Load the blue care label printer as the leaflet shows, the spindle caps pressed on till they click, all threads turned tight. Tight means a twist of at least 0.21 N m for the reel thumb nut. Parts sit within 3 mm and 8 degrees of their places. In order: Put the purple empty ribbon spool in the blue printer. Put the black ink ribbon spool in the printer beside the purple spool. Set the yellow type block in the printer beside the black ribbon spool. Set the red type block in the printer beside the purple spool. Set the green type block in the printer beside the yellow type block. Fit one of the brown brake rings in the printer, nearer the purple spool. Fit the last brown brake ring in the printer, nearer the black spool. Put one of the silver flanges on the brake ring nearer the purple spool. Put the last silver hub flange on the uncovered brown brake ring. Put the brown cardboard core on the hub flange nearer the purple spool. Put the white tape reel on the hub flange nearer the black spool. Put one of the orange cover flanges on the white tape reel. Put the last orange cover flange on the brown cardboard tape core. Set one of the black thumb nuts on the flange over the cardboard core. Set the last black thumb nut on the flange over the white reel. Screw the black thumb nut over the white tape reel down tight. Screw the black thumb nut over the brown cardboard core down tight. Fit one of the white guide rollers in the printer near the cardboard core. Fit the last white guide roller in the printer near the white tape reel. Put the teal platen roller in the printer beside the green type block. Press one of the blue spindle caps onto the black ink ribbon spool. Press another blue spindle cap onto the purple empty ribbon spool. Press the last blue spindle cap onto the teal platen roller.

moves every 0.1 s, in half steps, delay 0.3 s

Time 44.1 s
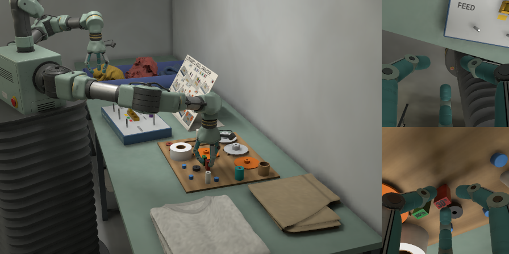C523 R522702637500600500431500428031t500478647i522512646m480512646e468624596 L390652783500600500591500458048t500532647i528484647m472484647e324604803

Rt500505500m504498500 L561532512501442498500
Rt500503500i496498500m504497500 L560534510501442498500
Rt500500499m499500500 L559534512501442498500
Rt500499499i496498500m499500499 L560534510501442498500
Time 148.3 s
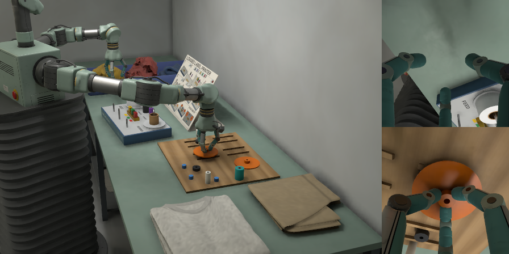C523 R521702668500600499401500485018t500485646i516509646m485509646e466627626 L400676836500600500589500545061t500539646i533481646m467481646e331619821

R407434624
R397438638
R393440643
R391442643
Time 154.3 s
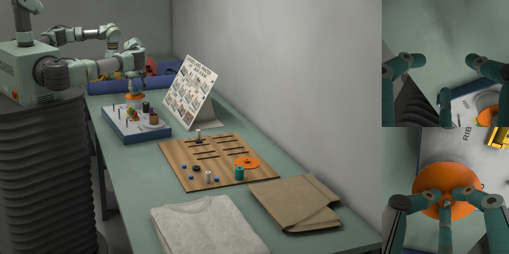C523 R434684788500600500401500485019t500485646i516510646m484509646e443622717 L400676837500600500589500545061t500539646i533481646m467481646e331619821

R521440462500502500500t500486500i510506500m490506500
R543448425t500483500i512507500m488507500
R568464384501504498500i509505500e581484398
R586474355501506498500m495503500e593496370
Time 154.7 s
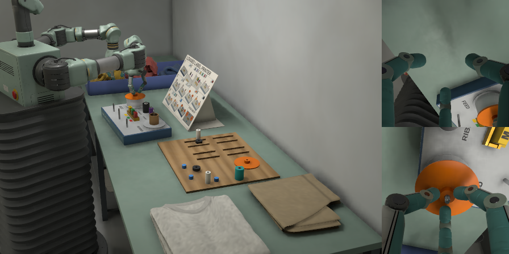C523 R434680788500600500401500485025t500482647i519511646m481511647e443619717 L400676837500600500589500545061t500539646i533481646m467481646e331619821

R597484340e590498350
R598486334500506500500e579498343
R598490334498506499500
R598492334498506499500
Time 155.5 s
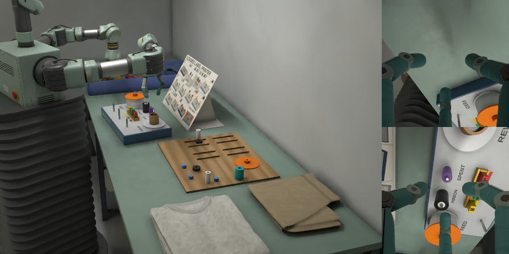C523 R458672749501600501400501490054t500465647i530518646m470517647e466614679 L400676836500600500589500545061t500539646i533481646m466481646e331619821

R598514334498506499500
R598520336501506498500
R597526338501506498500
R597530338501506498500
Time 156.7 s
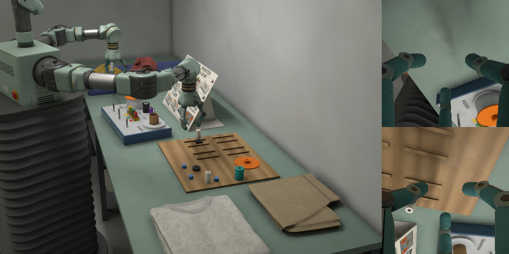C523 R504680677503600500400503499054t500465647i530518646m470517647e462619617 L400676836500600500589500545061t500539646i533481646m466481646e331619821

R587536354499506498500
R576534371499506498500
R557528402499506496500
R540524430
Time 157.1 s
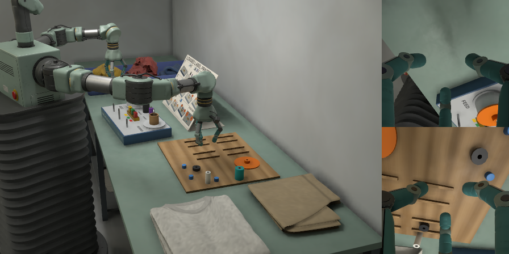C523 R519686653503600500400503501054t500465647i530518646m470517647e460621612 L400676836500600500589500545061t500539646i533481646m466481646e331619821

R521514460
R507506481499502498500
hold
hold
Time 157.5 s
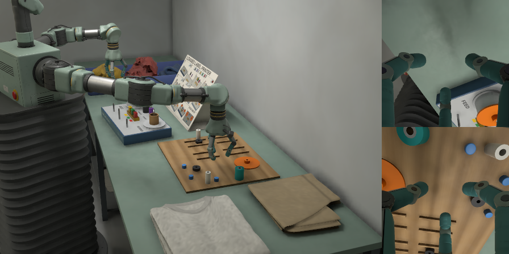C523 R532693632503600500400503505054t500465647i530518646m470517647e462624615 L400676836500600500589500545061t500539646i533481646m466481646e331619821

hold
hold
hold
R498494501
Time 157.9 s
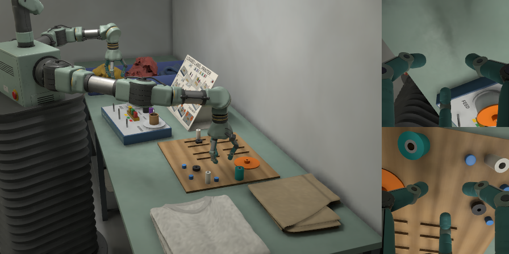C523 R534694630504600500400504506054t500465647i530518646m470517647e462625616 L400676836500600500589500545061t500539646i533481646m466481646e331619821

R495494505
hold
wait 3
B498497504
B493489511
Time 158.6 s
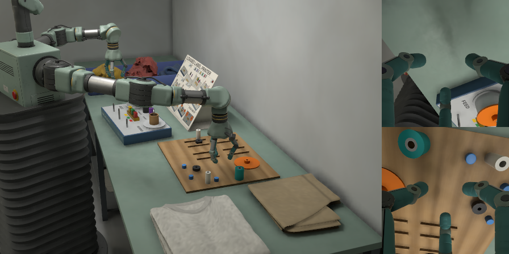C523 R534694630504600499400504506054t500465647i530518646m470517647e462625616 L400676836500600500589500545061t500539646i533481646m466481646e331619821

B486478522
B479467533
B473457543
L499492489502500501500 B468449550
B465443555
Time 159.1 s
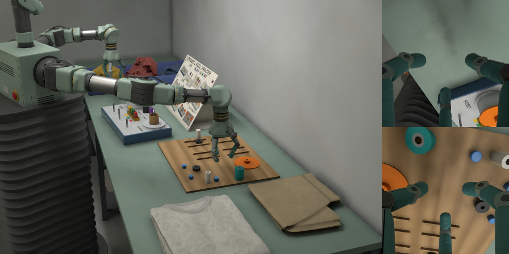C523 R536693633504600499400504503054t500465647i530518646m470517647e465625615 L397677835500600499588500547061t500539646i533481646m466481646e328619817

B464440558
B464439560
B464441559
B466444555
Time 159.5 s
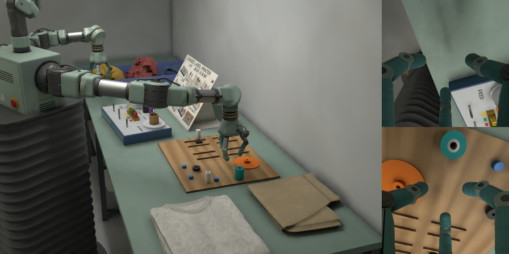C523 R545693636505600500401505490054t500465647i530518646m470517647e477625610 L381676818500600500581500558061t500539646i533481646m466481646e315619793

B469450549
R496494501 B474458542
B479467533
B486478522
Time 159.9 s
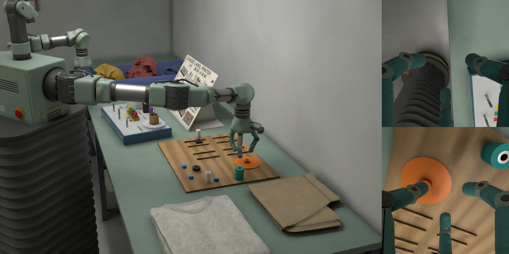C523 R557694644504600501404504474054t500465647i530518646m470517647e493625608 L366676797500600500571500571061t500539646i533481646m466481646e304619761

B493489511
hold
hold
hold
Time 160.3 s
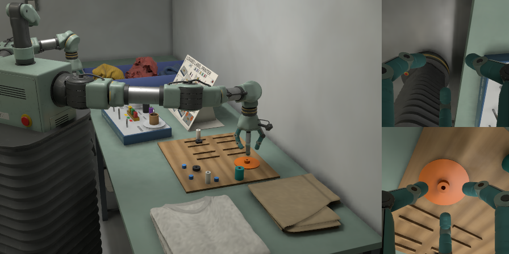C523 R563694649504600501406504465054t500465647i530518646m470517647e503625608 L358676783500600500564500577061t500539646i533481646m466481646e300620742

hold
hold
hold
hold
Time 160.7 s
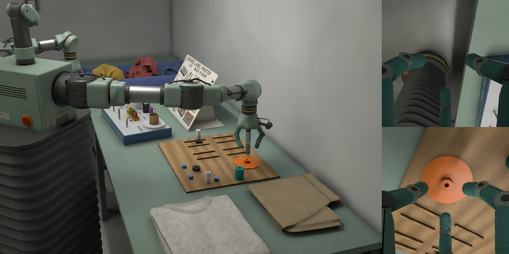C523 R563694651504600501407504464054t500465647i530518646m470517647e504625608 L357676784500600500563500578061t500539646i533481646m466481646e300619741

hold
R490498506499500502500
R488502507499500504500
R488502505
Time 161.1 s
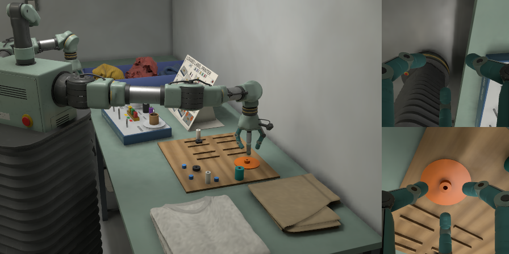C523 R564694649504600501407504465054t500465647i530518646m470517647e504625608 L357676783500600500563500577061t500539646i533481646m466481646e300619741

hold
R494498500
hold
hold
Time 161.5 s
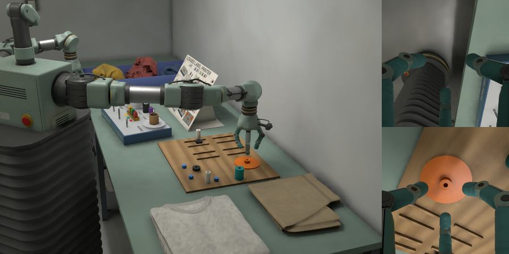C523 R563694651503600501407503464054t500465647i530518646m470517647e504625609 L357676783500600500563500578061t500539646i533481646m466481646e300619741

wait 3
R497496497
hold
hold
R497512497t500505500i496497500m505497500
R497530497
R496546499t500505500m505497500
R498552499t500505500i496498500m505497500
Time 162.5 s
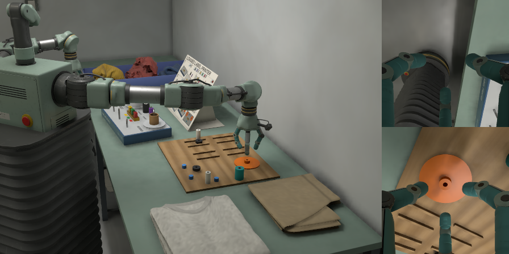C523 R562695651502600501407502464054t500465647i530518646m470517647e504625609 L357676783500600500563500578061t500539646i533481646m466481646e300619741

R498548499t500505500i496498500m505497500
R498540499t500505500i496498500m505497500
R497530497t500505500i496498500m505497500
R494520498t500505500i496498500m505497500
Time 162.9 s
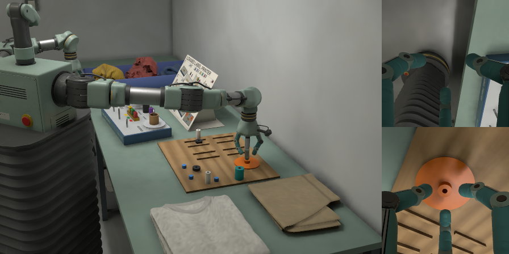C523 R562702651502600501407502464040t500472647i525514646m476514647e504628610 L357676783500600500563500578061t500539646i533481646m466481646e300619741

Rt500505500i496498500m505497500
R496502499t500505500i496498500m505497500
Rt500505500i496498500m505497499
Rt500500499i496498500m501500499
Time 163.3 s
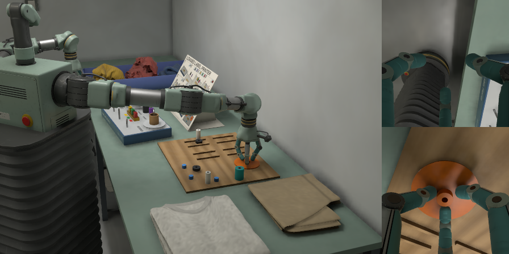C523 R562707651502600501407502464028t500478647i520512646m482510647e503631612 L357676783500600500563500578061t500539646i533481646m466481646e300619741

Rt500499499i496497500
Rt500506498i495496498m507495497
Rt500511496i491494495m513492494
Rt500511496i492495495
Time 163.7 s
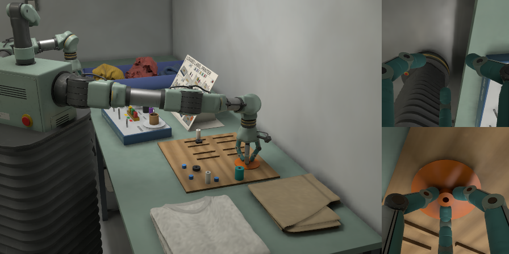C523 R562708651502600501407502464022t500481647i517510647m484509647e503632613 L357676783500600500563500578061t500539646i533481646m466481646e300619741

Rt500511495i489494493m512492493
R496494499i489494494
R494486498
R496470499i490493495
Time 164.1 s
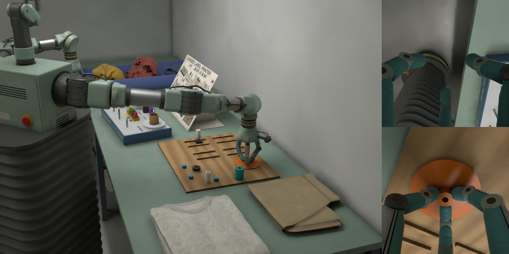C523 R562708651502600501407502464019t500482646i516509646m486509646e503632613 L357676783500600500563500578061t500539646i533481646m466481646e300619741

R496436499
R491406502
R465398522
R432410544
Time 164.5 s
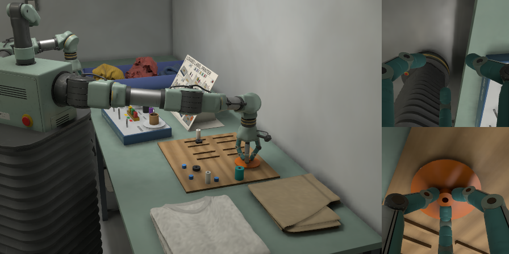C523 R562706651502600501407502464019t500482646i515509646m486508646e503631612 L357676783500600500563500578061t500539646i533481646m466481646e300619741

R398428572
R374440591
R359448603t500511495i489493494m512491493
R351452609t500513494i487491492m513490492
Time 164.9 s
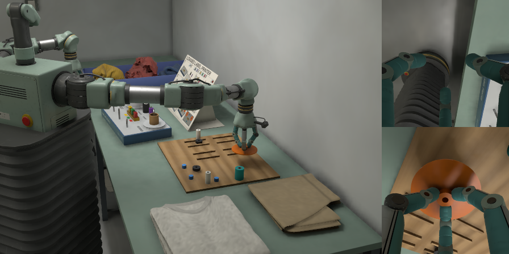C523 R557692655503600501407503464019t500482646i515509646m486508646e504624607 L357676783500600500563500578061t500539646i533481646m466481646e300619741

R348456610t500514494i486490492m515489491
R348458610t500515493i485490491m516489490
R349460609t500513494i488492493m514491492
R348460610t500511495i491493495m511492494
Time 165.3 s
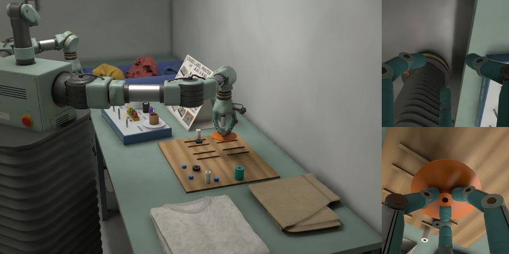C523 R536684670503600501407503464019t500482646i515509645m486508646e504621605 L357676783500600500563500578061t500539646i533481646m466481646e300619741

R346462610e487484602
R346464610e480480613
R346466610e473484623
R348468610e464488633
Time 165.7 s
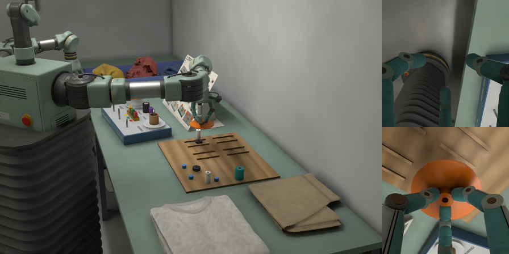C523 R516679685503600501407503465019t500482646i515509645m486508646e503619615 L357676783500600500563500578061t500539646i533481646m466481646e300619741

R346470610e455492635
R348478610e444488640 L499496498
R359492601e441500629
R377500589
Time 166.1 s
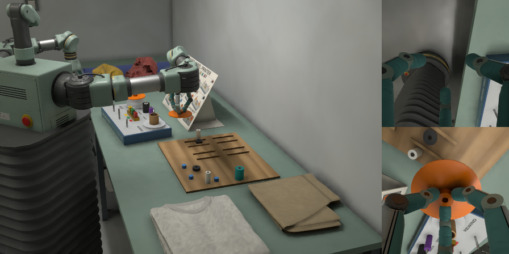C523 R490674705503600500407503464019t500482646i515509645m486508646e500617632 L357676783500600500563500578061t500539646i533481646m466481646e300619741

R405508568
R434512546
R460512525
hold
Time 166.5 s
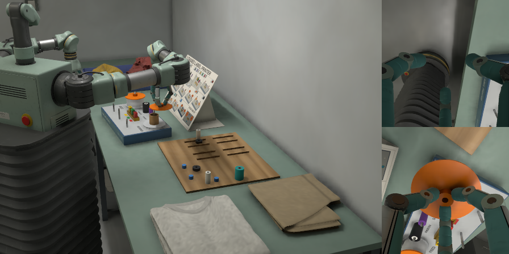C523 R469672721503600500407503464019t500482646i515509645m486508646e492615651 L357676783500600500563500578061t500539646i533481646m466481646e300619741

hold
hold
hold
hold
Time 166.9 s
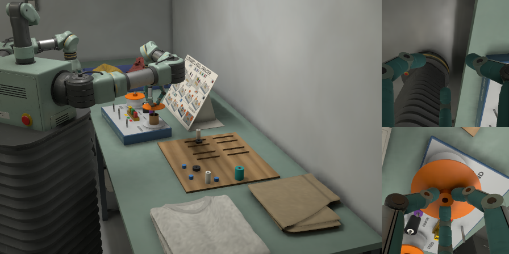C523 R462674725503600500407503465019t500482646i515509645m486508646e487617659 L357676783500600500563500578061t500539646i533481646m466481646e300619741

hold
R503498497
hold
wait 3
R498502499504500499500
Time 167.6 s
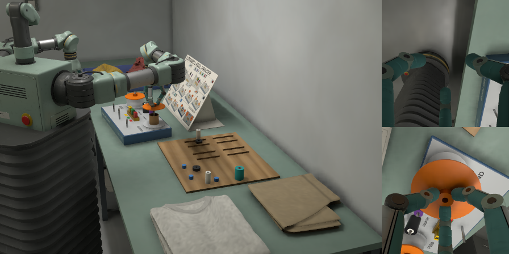C523 R462675725502600501407503464019t500482646i515509645m486508646e487617659 L357676783500600500563500578061t500539646i533481646m466481646e300619741

R496508499509500498500
R496512499
R497514497506500500500
R499514498
R501514498
